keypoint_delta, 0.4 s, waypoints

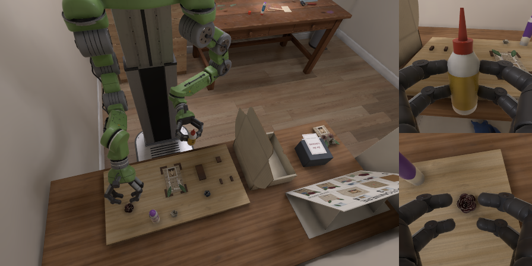R -231 811 241, 8 81 -58, -99 0 -14, 29, tips 18 -22 131, 18 22 131, -18 22 131, -18 -22 130. L 12 804 525, 33 17 -93, -94 0 -33, 31, tips 19 21 131, 18 -26 130, -18 -25 131, -18 23 131. Base. Camera 899, 5 82 57, 100 -6 0

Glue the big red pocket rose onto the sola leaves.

R500508493504500499496500497t500497500i500503500m500503500r500496501 L501500500512500504486501495t500489495i501513494m501511496r501492497 B500500500
